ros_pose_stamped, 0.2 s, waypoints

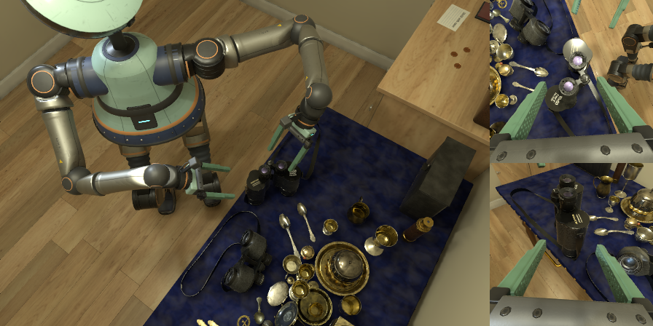R 373 228 152, 0 83 -56, 100 0 0, 80. L 345 397 211, 26 -44 -86, -87 -50 -1, 80. Camera 830 223 1205, -44 6 -90, 17 98 -2
right_pose: {position: {x: 0.3728, y: 0.2280, z: 0.1522}, orientation: {x: -0.625, y: -0.624, z: -0.333, w: 0.331}}
right_gripper: {position: 0.0800}
left_pose: {position: {x: 0.3452, y: 0.3965, z: 0.2107}, orientation: {x: 0.834, y: -0.483, z: 0.232, w: 0.128}}
left_gripper: {position: 0.0800}

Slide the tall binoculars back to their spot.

right_pose: {position: {x: 0.3726, y: 0.2287, z: 0.1520}, orientation: {x: -0.625, y: -0.624, z: -0.330, w: 0.333}}
left_pose: {position: {x: 0.3395, y: 0.3550, z: 0.2132}, orientation: {x: 0.885, y: -0.393, z: 0.232, w: 0.096}}
